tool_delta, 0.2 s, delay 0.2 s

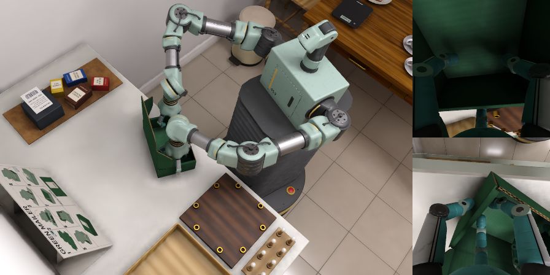R 0 1441 894, -5 100 -1, 35 0 -94, 27, tips 0 -21 147, 18 10 147, -19 11 147. L 43 1456 713, 2 100 -7, 76 4 65, 78, tips 0 45 147, 42 -24 146, -41 -23 147. Base. Camera 1489, 10 86 49, 99 -11 0

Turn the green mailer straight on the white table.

R502499500500500500480t500511497i488494496m511494497 L466524411503506489523t500513500i508495500m490493500 B500500500
